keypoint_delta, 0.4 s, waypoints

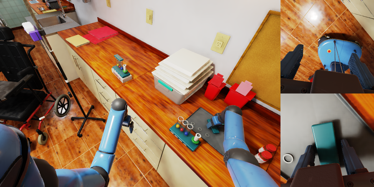R 488 807 467, -2 98 20, 100 0 8, 56. L -103 747 416, 0 100 0, 96 0 -28, 94. Base. Camera 829, 0 73 69, 100 0 0

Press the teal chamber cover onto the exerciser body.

R500500499540501504460500498 L500500500 B500500500
